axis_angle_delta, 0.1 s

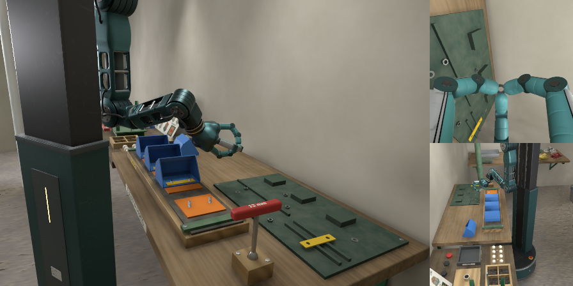R 233 -359 1010, 65 -67 -35, -13 -56 82, 10, tips 0 -13 136, 11 6 136, -11 7 136. Base. Camera -544 -682 1242, 85 45 -26, 48 -88 4

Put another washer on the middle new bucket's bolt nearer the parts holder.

position: -2.5 0.0 -0.9; rotation: 0.61 -0.39 -0.69 23.7; gripper: 0.0; thumb: 0.0 0.2 -0.1; index: -0.2 -0.1 -0.1; middle: 0.2 -0.1 -0.1
base: 0.0 0.0 0.0
